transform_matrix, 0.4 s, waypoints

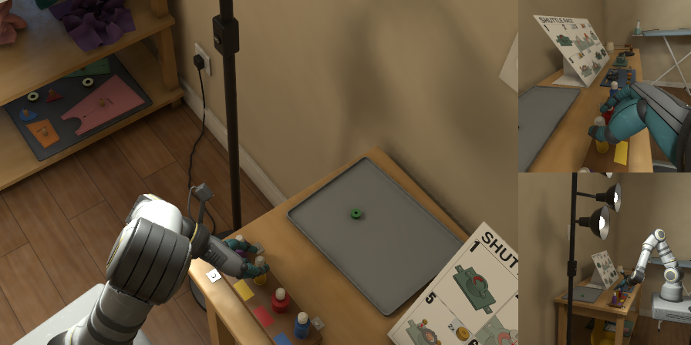R 406 18 107, 73 -14 -67, -19 -98 0, 16, tips 13 19 104, 13 60 105, 5 36 60. Base. Camera 33 -413 1214, 37 43 -83, 76 -66 0
matrix: 0.658 -0.186 0.729 0.406 -0.125 -0.983 -0.138 0.018 0.742 0.000 -0.670 0.107; gripper: 0.016; thumb: 0.013 0.019 0.104; index: 0.013 0.060 0.105; middle: 0.005 0.036 0.060
base: 0.000 0.000 0.000

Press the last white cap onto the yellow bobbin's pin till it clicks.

matrix: 0.658 -0.186 0.729 0.398 -0.124 -0.982 -0.139 0.019 0.743 0.001 -0.670 0.160; gripper: 0.017; middle: 0.005 0.036 0.062
